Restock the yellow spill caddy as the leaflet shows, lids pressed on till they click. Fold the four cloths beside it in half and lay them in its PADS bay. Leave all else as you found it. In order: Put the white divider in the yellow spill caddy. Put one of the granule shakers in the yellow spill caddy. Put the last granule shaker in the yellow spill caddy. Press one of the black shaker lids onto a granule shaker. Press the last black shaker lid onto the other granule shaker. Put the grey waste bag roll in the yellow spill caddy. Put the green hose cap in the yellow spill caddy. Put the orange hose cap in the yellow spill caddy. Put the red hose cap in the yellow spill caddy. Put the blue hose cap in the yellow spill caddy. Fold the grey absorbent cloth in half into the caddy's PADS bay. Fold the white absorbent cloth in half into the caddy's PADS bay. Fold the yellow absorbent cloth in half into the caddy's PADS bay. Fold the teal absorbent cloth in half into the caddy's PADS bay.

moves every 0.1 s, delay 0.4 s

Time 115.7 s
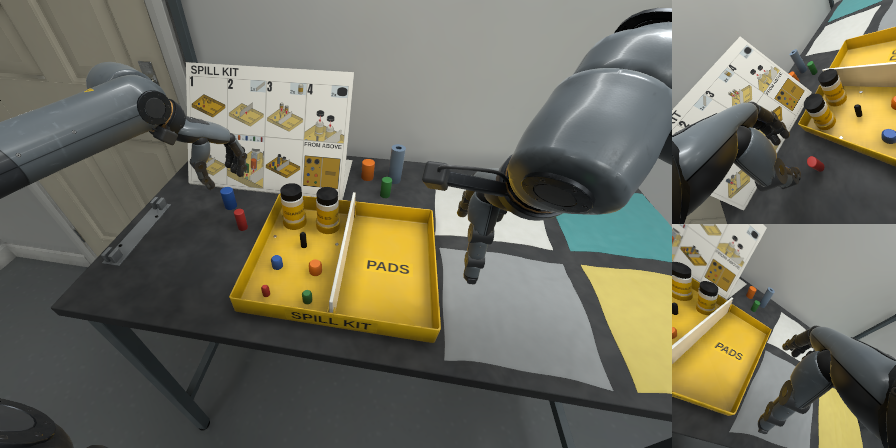C543 R545576323499600500530500596096t517487622i529606623m506607625r482607621e617545260 L444593383500600500433500425047t517485623i526422625m506422624r485421621e386550287 E517543

R496500502500499500500 L505500498 B504500511
R497500501500499500500 L508500498500502500500 B505500513
R498499501 L511500498500502500500 B506500514
R498500501500499500500 L513500498500502500500 B506500516
R498500501 L514500498500503500500 B506500517
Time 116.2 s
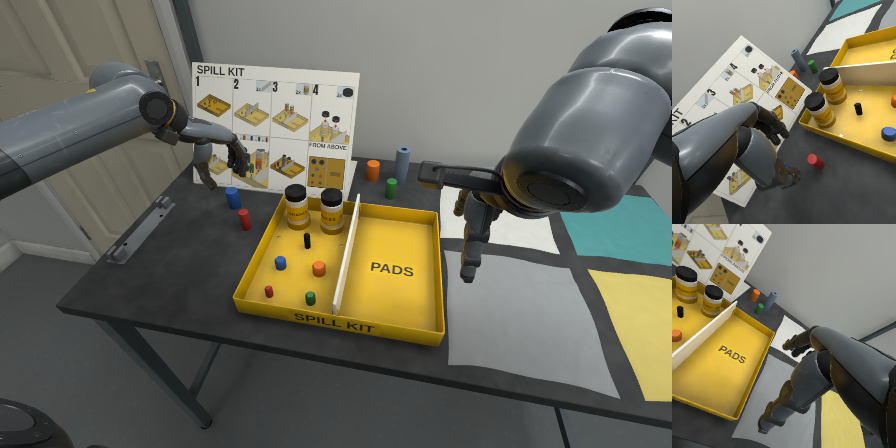C543 R544576323499600500529500596096t517487622i529606623m506607625r482607621e616545261 L445593382500600500432500427047t517485623i526422625m506422624r485421621e386551287 E517543

R497500501 L515500497500503500500 B507500518
R497500501500499500500 L517500497500503500500 B508500519
R498500501 L519500498500504500500 B508500521
R499500501 L520500498500504500500 B509500522
R498500501 L520500496500504500500 B509500523
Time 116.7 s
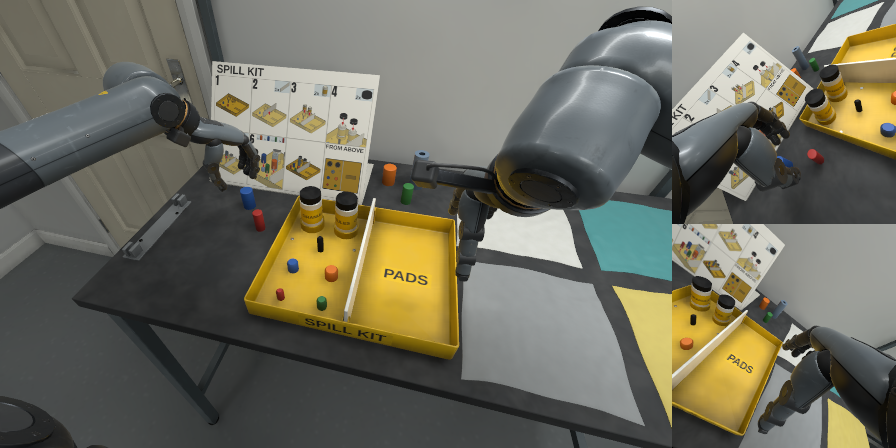C543 R542576324499600500527500596096t517487622i529606623m506607625r482607621e616545262 L451593381500600500429500429047t517485623i526422625m506422624r485421621e387553289 E517543

L521500496500504500500 B509500523
R499500500 L522500496500504500500 B509500523
L523500495500505500500 B510500523
R500500500500499500500 L524500495500505500500 B510500524
L524500495500504500500 B509500524
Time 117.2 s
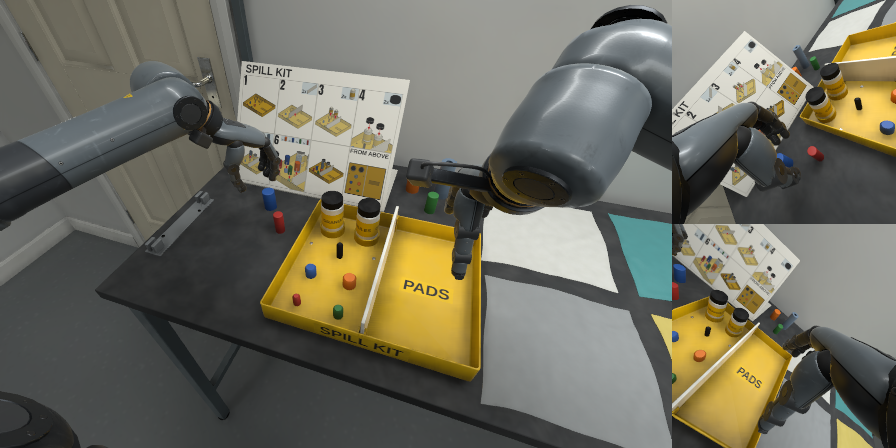C543 R541576325499600500526500597096t517487622i529606623m506607625r482607621e615545263 L462593380500600500424500435047t517485623i526422625m506422624r485421621e390557293 E517543

R499500500 L523500494500504500500 B509500524
L523499493500505499500 B509500523
L523500494500505499500 B509500522
R502500500 L523500494500505500500 B509500521
L523500494500505500500 B509500521
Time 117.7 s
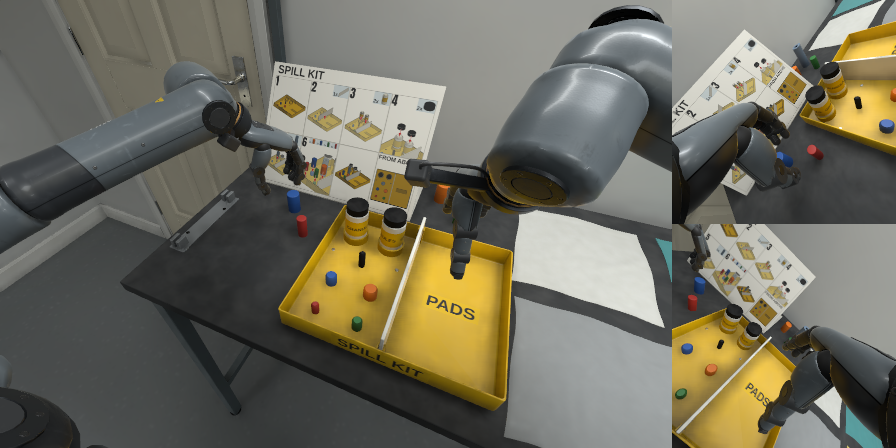C543 R541576325500600500525500597096t517487622i529606623m506607625r482607621e615545263 L475593377500600500419500441047t517485623i526422625m506422624r485421621e395561299 E517543

R502500499500501500500 L522500494500504500500 B508500520
L520500494500504500500 B507500519
R501500499 L518499493500504500500 B507500517
R502500498 L518499493500503500500 B506500516
R503500499500501500500 L518500494500503500500 B506500514
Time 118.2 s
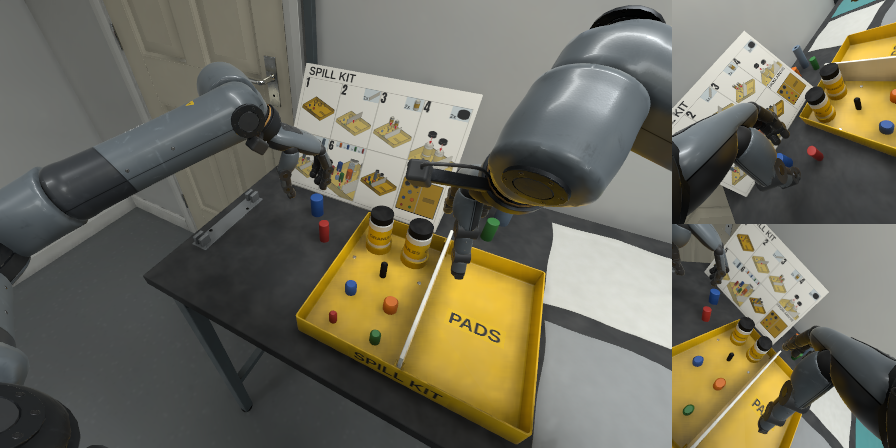C543 R541576325500600500525500597096t517487622i529606623m506607625r482607621e615545263 L488593374500600500414500449047t517485623i526422625m506422624r485421621e401564305 E517543

R503499499 L516500495500503499500 B505500513
R503499499 L514500496500503500500 B504500511
R502500498 L512500496500503500500 B503500509
R502500497500501500500 L511499496 B503500507
R503500498 L509500497500502500500 B503500505
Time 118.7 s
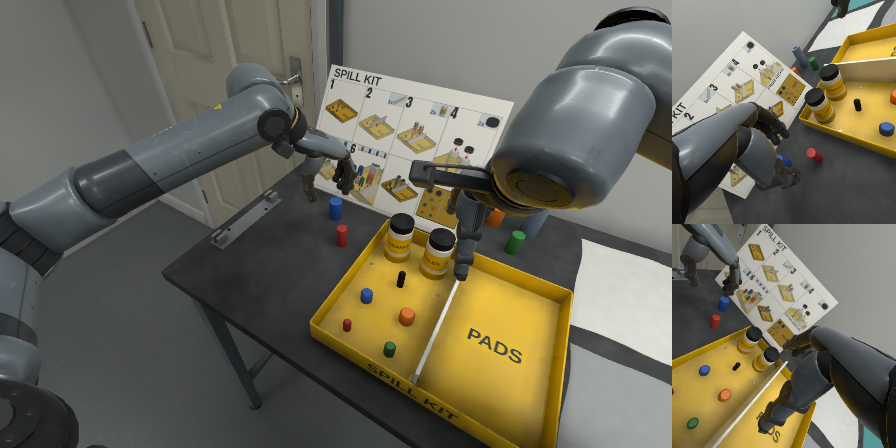C543 R542576324500600500527500596096t517487622i529606623m506607625r482607621e615545263 L498593370500600500411500455047t517485623i526422625m506422624r485421621e406566309 E517543

R504500499500501500500 L508500498 B502500503
R504500499 L506500499500501500500
R503499498500501500500 L504499499
R502499497 L503499499501501500500
L503500500
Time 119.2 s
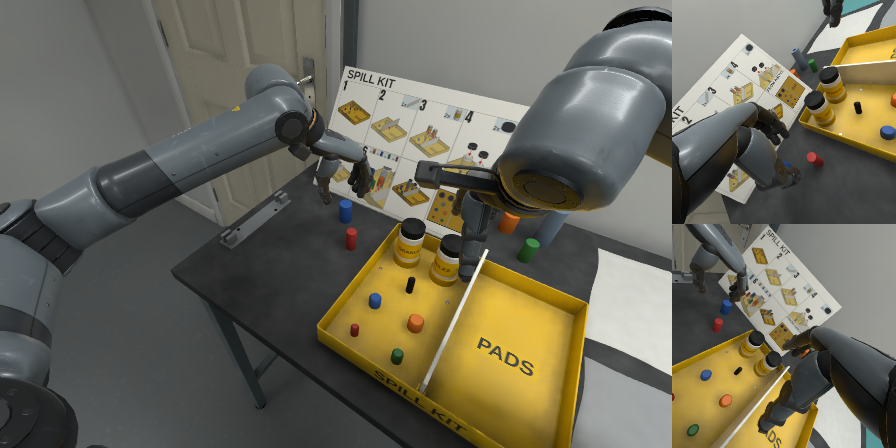C543 R544576324500600500528500596096t517487622i529606623m506607625r482607621e616545261 L505593368500600500409500459047t517485623i526422625m506422624r485421621e410567312 E517543

hold
hold
hold
hold
E493501
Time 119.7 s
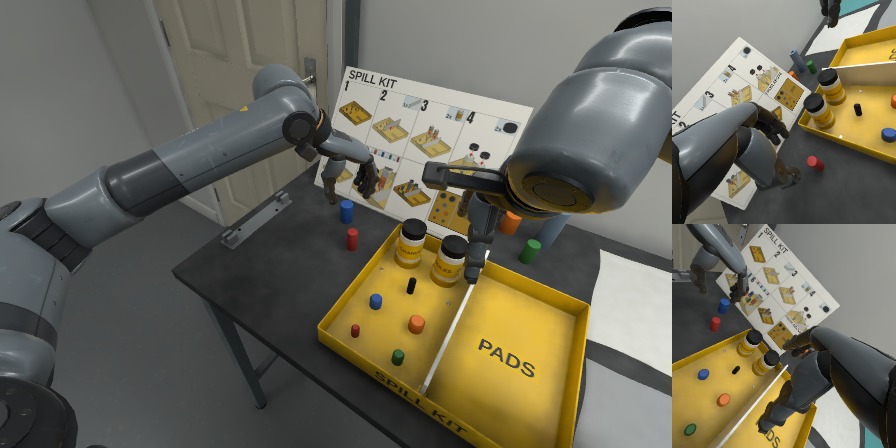C543 R545576323500600500529500596096t517487622i529606623m506607625r482607621e617545260 L507593368500600500408500461047t517485623i526422625m506422624r485421621e412568313 E517543

E470503
E439505
E413507
E404508
E418507
E448504
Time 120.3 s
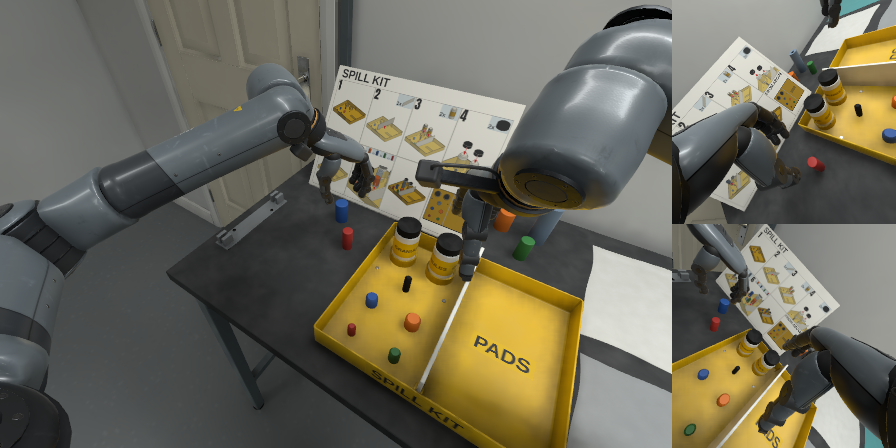C543 R541576324500600500526500597096t517487622i529606623m506607625r482607621e616545264 L502593368500600500409500458047t517485623i526422625m506422624r485421621e409568309 E515544

hold
hold
hold
hold
hold
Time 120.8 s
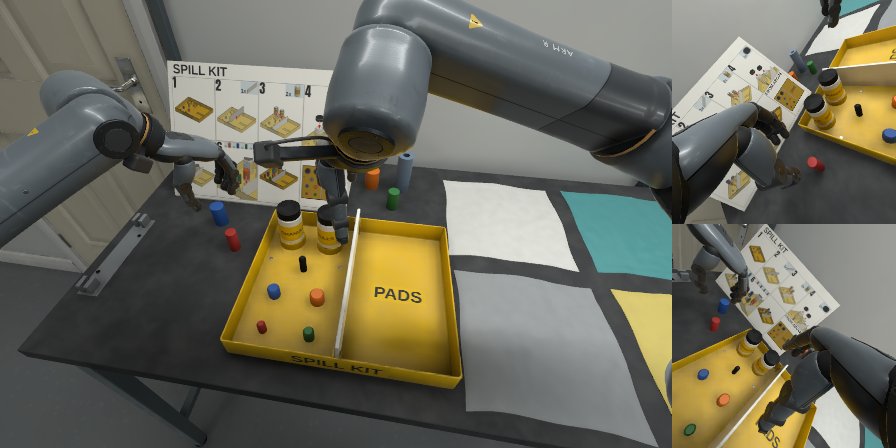C545 R497575333500600500483500599096t517487622i529606623m506607625r482607621e590544310 L443592357500600500436500424047t517485623i526422625m506422624r485421621e384567264 E490546

hold
R505502510t500503501i500497501m500497500r500497500
R511504521t500508502i499492501m500491500r501491500
R517506530500501500500t500511502i499489501m500488500r501488500
R519507536t500511501i499488500m500488500r501489500
R520508538500501500500t500511500i499489500m500488500r501488500
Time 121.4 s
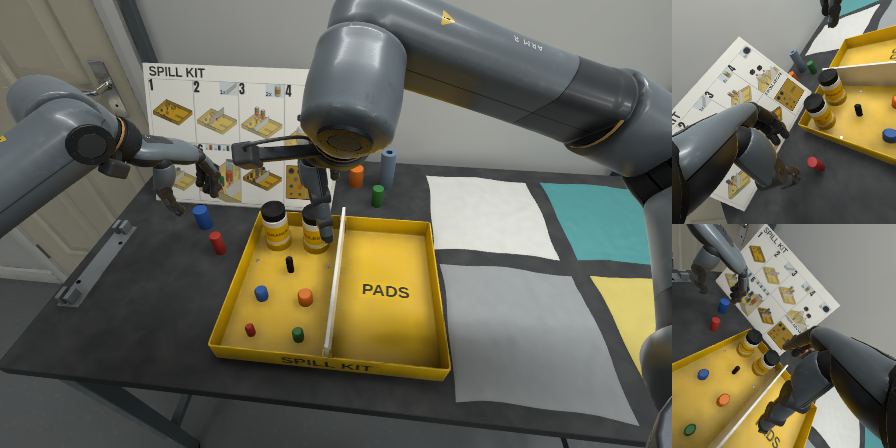C545 R494575333500600500479500598096t517487622i529606624m506607625r482607621e587544313 L439592355500600500438500421047t517485623i526422625m506422624r485421621e383567260 E488546

R520508538t500509499i499490500m500489500r501489500
R520508538501501500500t500509500i500495500m500495500r500495500
R520507539t500504500i500496500m500496500r500496500
R520507538500501500500t500504500
R520507538500502500500t500515499i499491500m500495500
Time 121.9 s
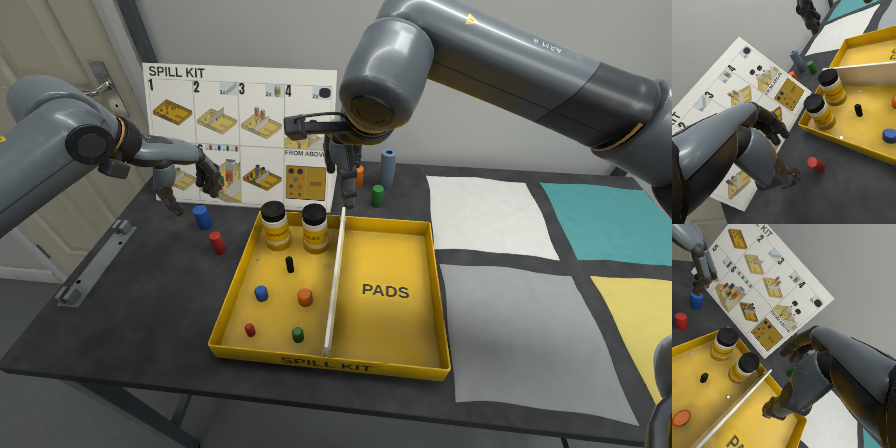C545 R504579352500600499481501598070t517503624i527589625m506590625r484589621e594546308 L439592355500600500438500421047t517485623i526422625m506422624r485421621e382567260 E488546

R520508538t500501500i500499500m500499500
R520508538
R520508538501501501500
R519509538i500502500
R518512537501501500500
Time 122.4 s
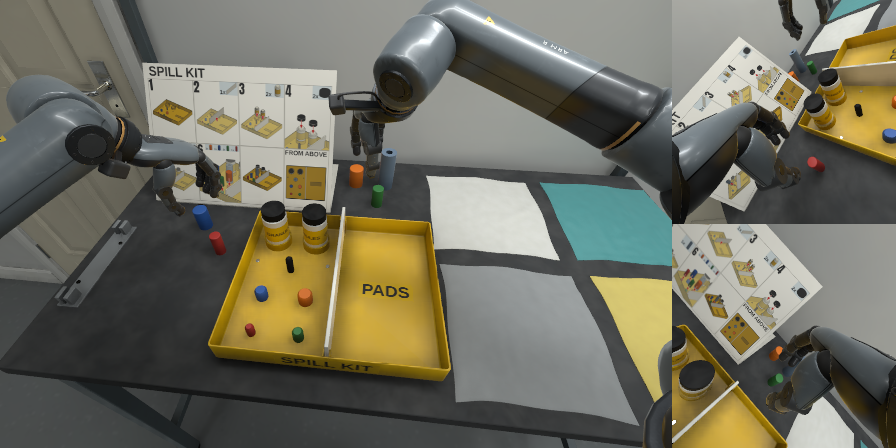C545 R515583373500600499483501599049t517516624i527580625m506583625r484584621e597548307 L439592355500600500438500421047t517485623i526422625m506422624r485421621e382567260 E488546

R516514537
R515517536 L500500500
R514518534
R511515526
R506509517
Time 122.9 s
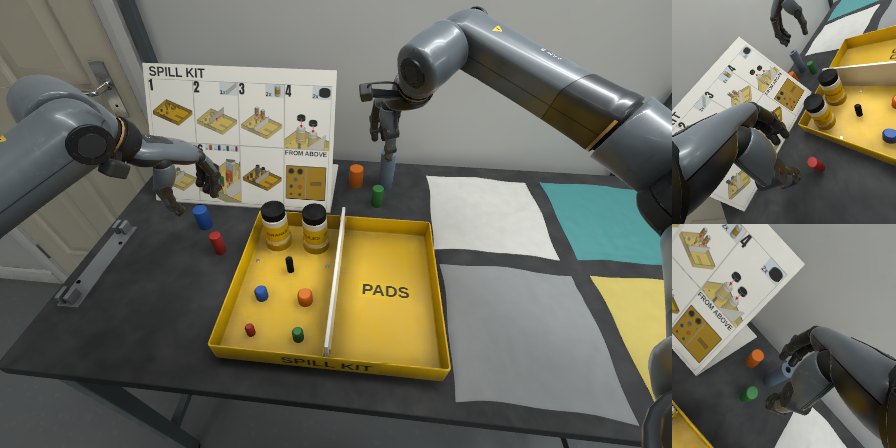C545 R526589394500600500485501599056t517510624i527583625m506584625r484584621e594551309 L439592355500600500438500421047t517485623i526422625m506422624r485421621e382567260 E488546

R502504507
hold
hold
R500499500
R500500501t500502500i500498500m500498500r500498500
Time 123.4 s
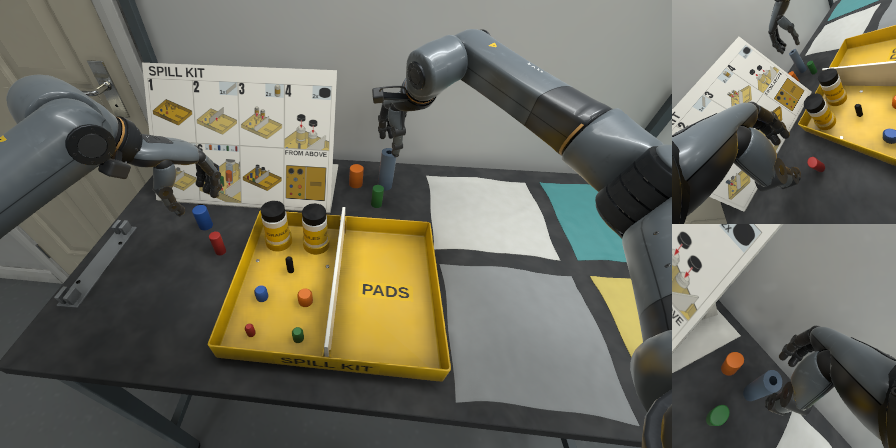C545 R531597409500600500485500599057t517510624i527583625m506584625r484584621e587555312 L439592355500600500438500421047t517485623i526422625m506422624r485421621e382567260 E488546

R500504500t500508500i500496500
R499509500t500502500i500498500m500498500
R499513500t500509499i500495499m500497499r500499500
R499516500t500498500i500501500m500499500
R499517499i500501500
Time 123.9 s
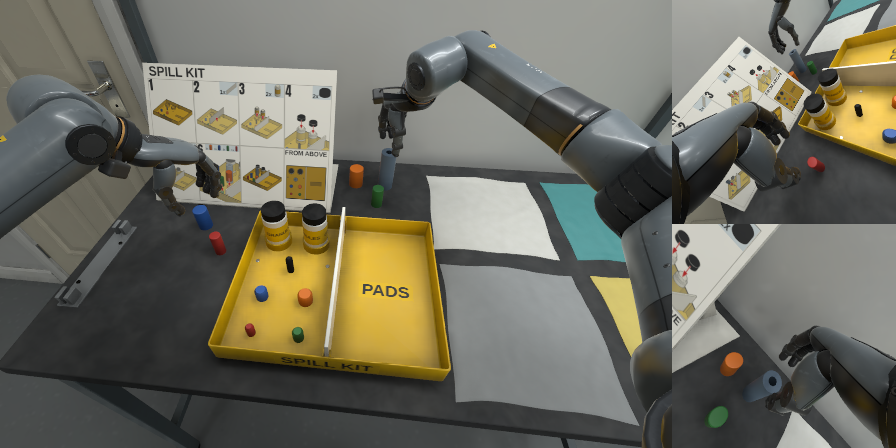C545 R531597409500600500485500599055t517511624i527582625m506583625r484583621e587555313 L439592355500600500438500422047t517485623i526422625m506422624r485421621e382567260 E488546

R499517499
R500513500
R500508500
hold
R500501500
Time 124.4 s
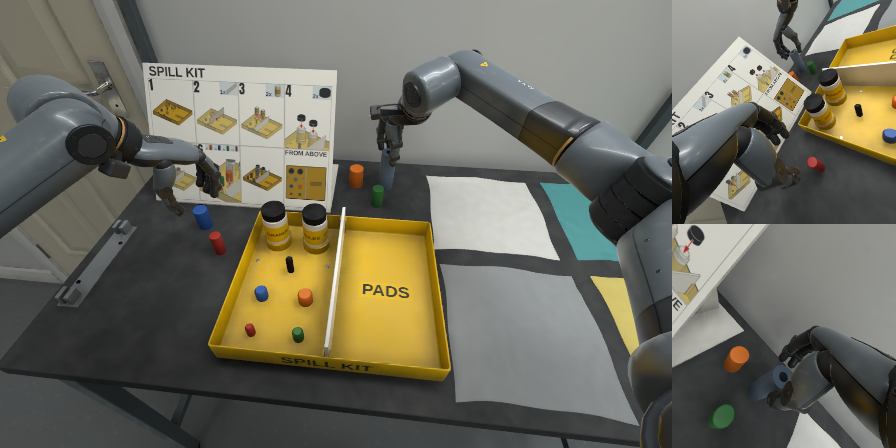C545 R531605409500600500485500599050t517514624i527581625m506581625r484582621e587558312 L439592355500600500438500422047t517485623i526422625m506422624r485421621e382567260 E489546

R500500500
hold
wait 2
Rt500506500i499494500m500494500r501494500
Rt500511500i499489500m500489500r501489500
Rt500504500i500498500m500499500r501494500
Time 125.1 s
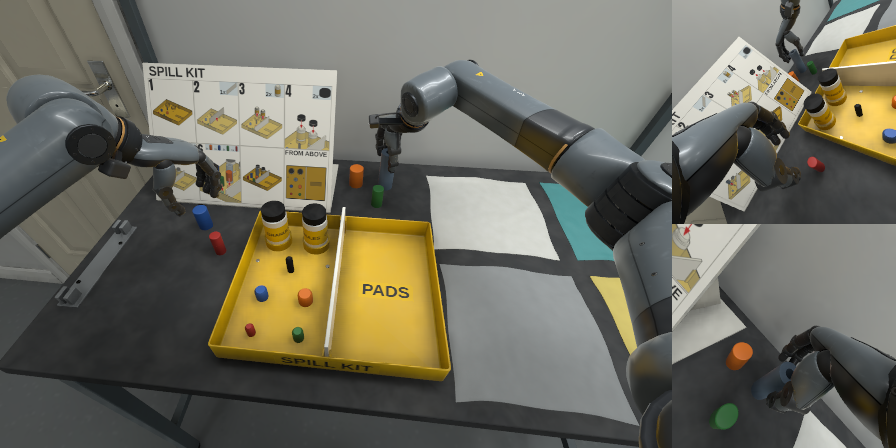C545 R531608409500600500485500599051t517513624i527581625m506581625r484582621e587559312 L439592355500600500438500421047t517485623i526422625m506422624r485421621e382567260 E489546

Ri500499500m500499500r500499500
Rt500503500i500496500m500496500r500497500
Rt500505499i500496499m500497499
Rt501511498i499494499m500496499
Rt501516496i499491498m500495499r500498500
Rt501512498i499492499m500496500r500495500
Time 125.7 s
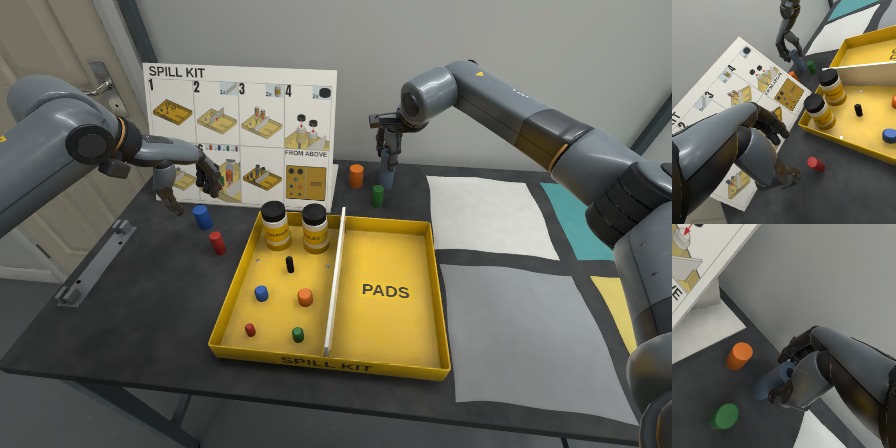C545 R531608409500600500485500599040t517519624i526575625m506576625r485574621e587559312 L439592355500600500438500421047t517485623i526422625m506422624r485421621e382567260 E489546

Rm500496499
Rt501511498m500496499
Rt501512497i499491498m500495498r500497500
Rt501511498i499492499m500495499
Rt501509498i500494499m500496499
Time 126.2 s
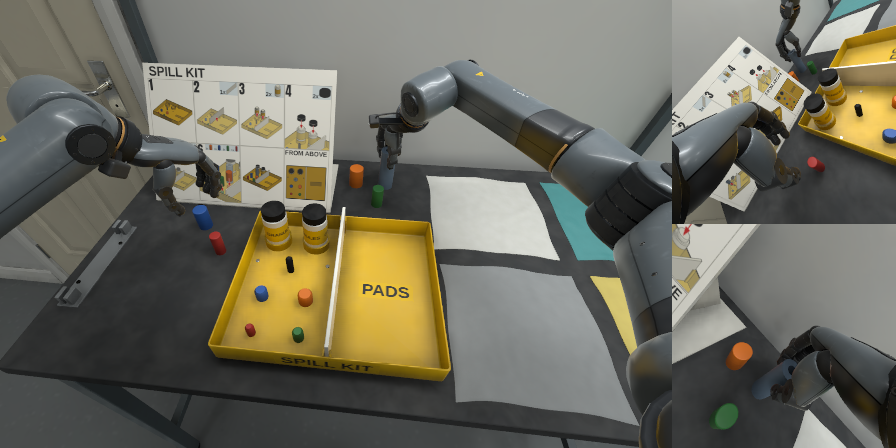C545 R531608409500600500485500599029t517525623i526570624m506571625r486568621e587559312 L439592355500600500438500421047t517485623i526422625m506422624r485421621e382567260 E489546

Rt502508498
Rt502512497i499492498m500495499
Rt502515497i499491498
Rm500494499
Ri499491498
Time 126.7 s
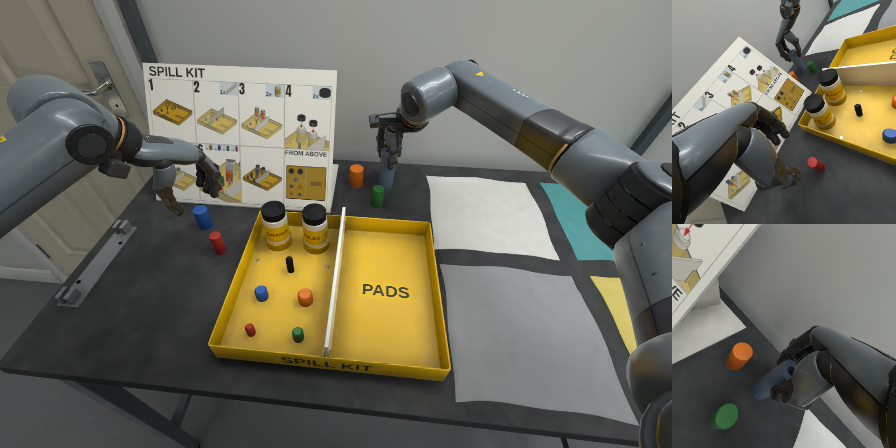C545 R531608409500600500485500599029t516525623i526569625m506571624r486564621e587559312 L439592355500600500438500422047t517485623i526422625m506422624r485421621e382567260 E489546

Rt502515496
hold
hold
R500491500
R500480499
R500469499
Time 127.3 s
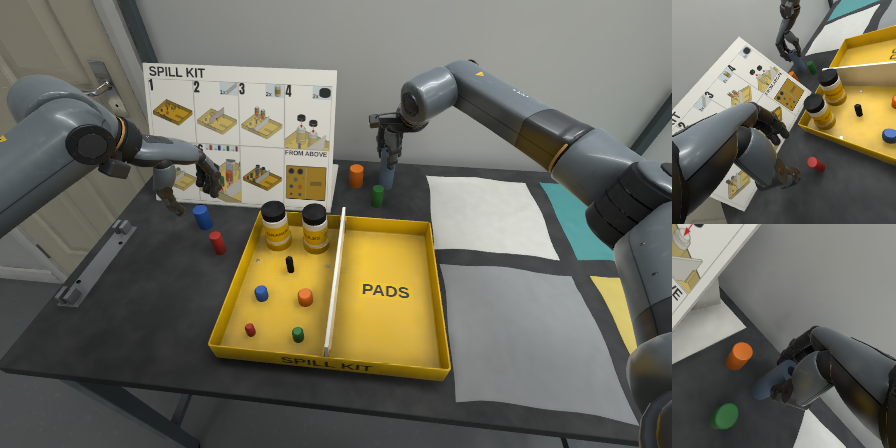C545 R531608409500600500485500599028t517525624i526569625m506570625r486564621e587559312 L439592355500600500438500421047t517485623i526422625m506422624r485421621e382567260 E489546

R499464498
R496466494
R492471488499499500500
R487478480499498500500e507495496
R483482473500497500500
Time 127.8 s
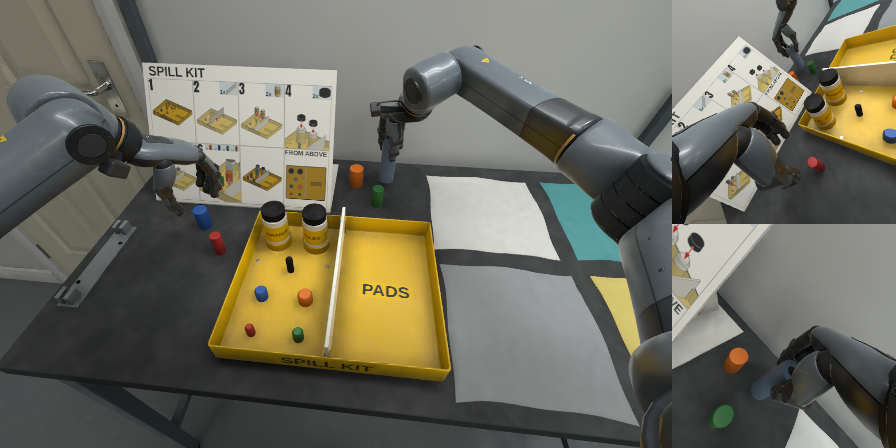C545 R531600409500600500485500599028t517525623i526569625m506570625r486564621e587556312 L439592355500600500438500422047t517485623i526422625m506422624r485421621e382567260 E489546

R482485471500497500500
R481483471499497500500
R482484471499497500500
R481485472500497500500
R480489472500497500500
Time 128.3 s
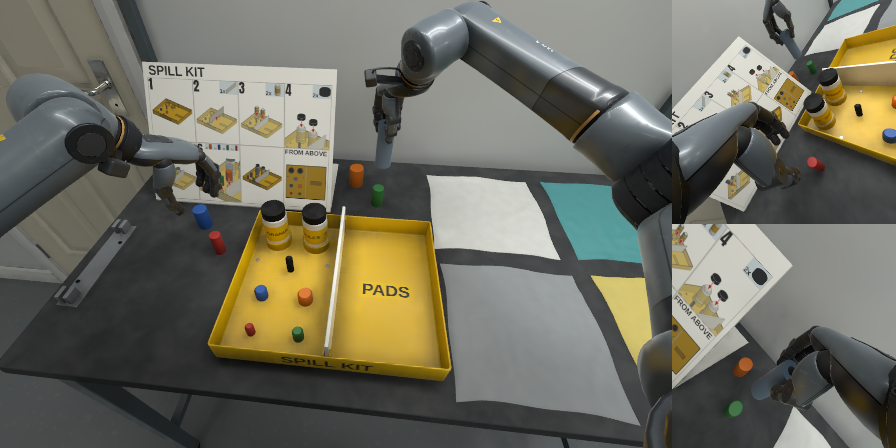C545 R525586400500600500482500598028t517525623i526569625m506570625r486564621e590551311 L439592355500600500438500422047t517485623i526422625m506422624r485421621e383567260 E489546

R478492472499497500500
R477496472499496500500
R475499472499496500500
R475500472500496500500
R475500472500496500500
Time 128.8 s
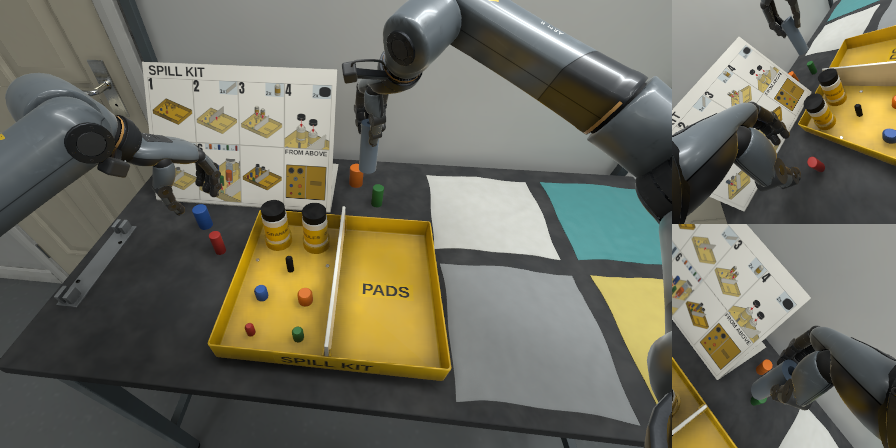C545 R515578384500600500477500597028t517525623i526569625m506570625r486564621e592547310 L439592355500600500438500422047t517485623i526422625m506422624r485421621e382567260 E489546

R475500472500497500500
R475499473500497500500
R476500473499496500500
R475500472499496500500
R475500472500496500500
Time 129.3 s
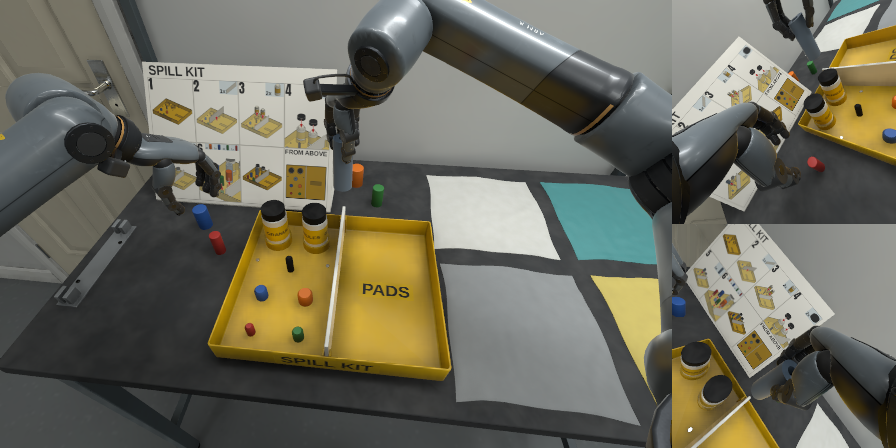C545 R501577369500600500470500595028t517525623i526569625m506570625r486564621e590547311 L439592355500600500438500421047t517485623i526422625m506422624r485421621e382567260 E489546

R475500472500496500500e484504508
R476500473500496500500
R478503476500497500500
R485514483500498500500t503514497m500493498
R492525491
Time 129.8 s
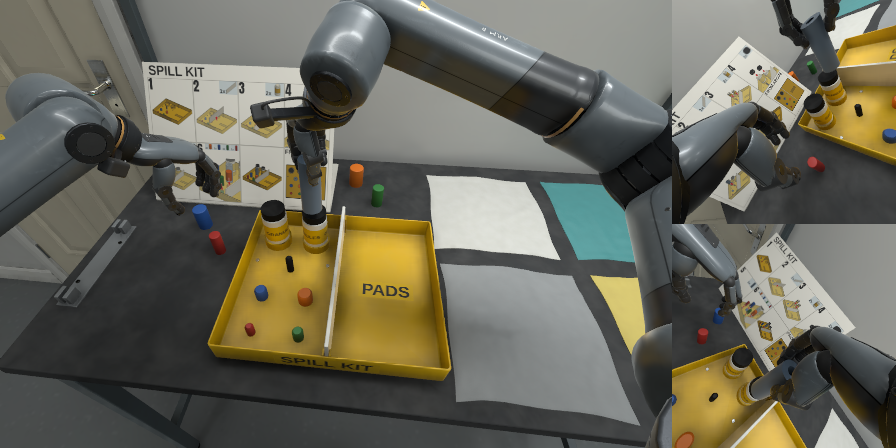C545 R488577353500600500463500593028t517525623i526569625m506570625r486564621e583546315 L439592355500600500438500421047t517485623i526422625m506422624r485421621e382567260 E488546

R497533497
R500534500
R501527500
R500518500
R500509500
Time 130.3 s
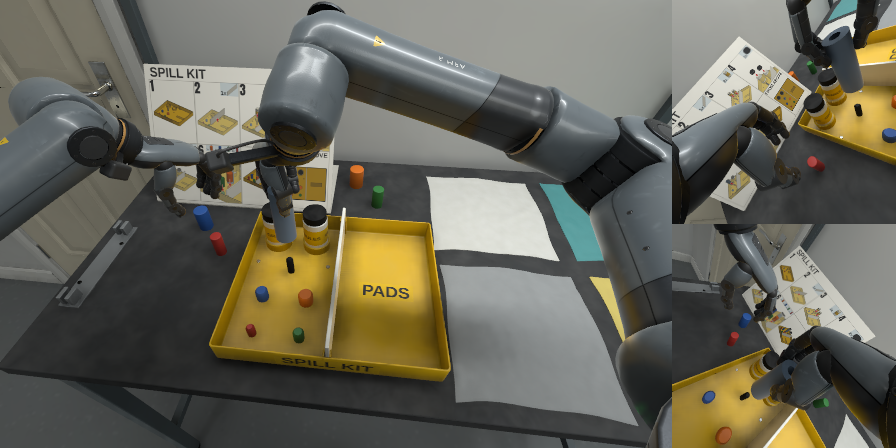C545 R478584343500600500459500591028t518525623i526569625m506570625r486564621e577550318 L439593355500600500438500422047t517485623i526422625m506422624r485421621e383567260 E489546

hold
hold
hold
R500499499
R500500498502500500500
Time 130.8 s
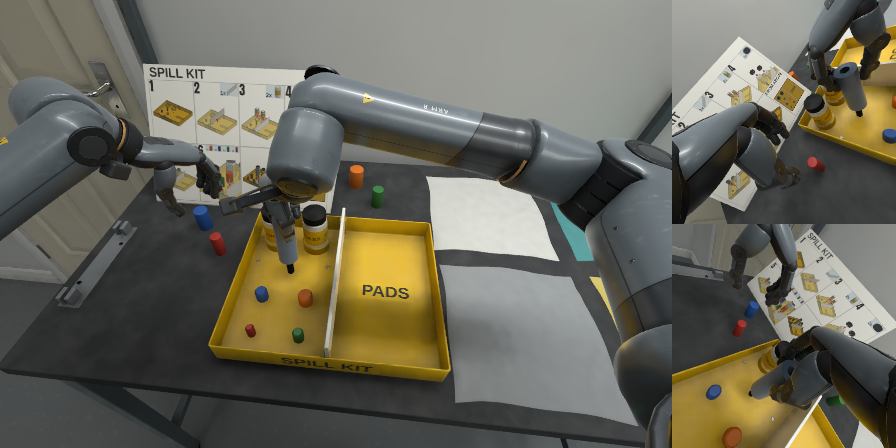C545 R478597342500600500459500591028t518524623i526569625m506569625r486564621e578555317 L439593355500600500438500422047t517485623i526422625m506422624r485421621e383567260 E489546

R500500498503500501500
R500500497503500501500t501515497
R500500497503500500500
R500501497503500500500
R500501498
R501502499t501513497m500494497
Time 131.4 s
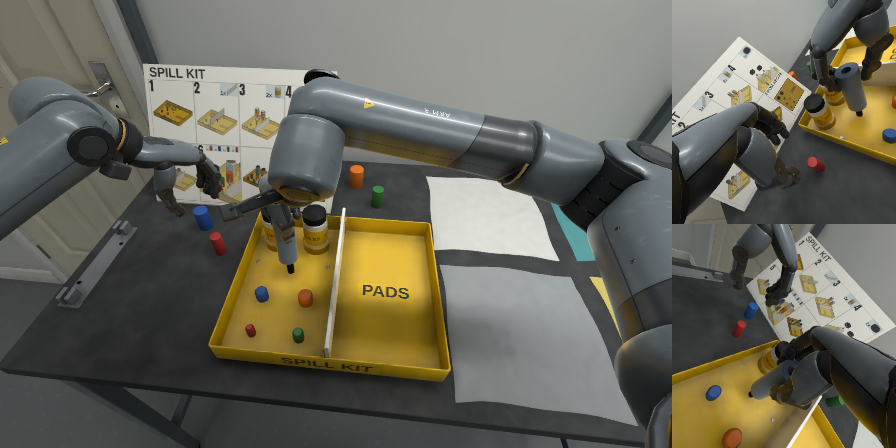C545 R478597342499600502459497591028t518524623i526569625m506569625r486564621e578555317 L439593355500600500438500422047t517485623i526422625m506422624r485421621e383567260 E489546

R501503500
R500503500t501512497i500493498
R500503500t501513497i500492498
R500503500t501515496
R500503500
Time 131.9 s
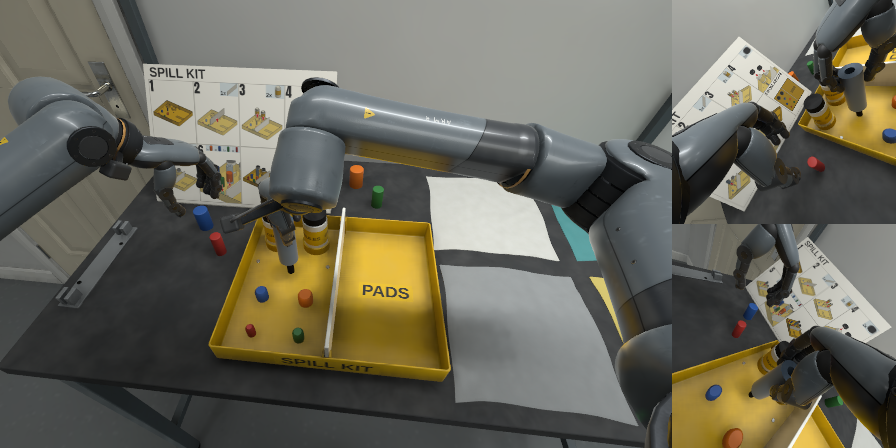C545 R478598341499600506459494591028t517524624i525569625m506569624r486564621e579555317 L439593355500600500438500421047t517485623i526422625m506422624r485421621e383567260 E489546

R500503500t502516496
R500504500
R500505500
R500505500
R500505500
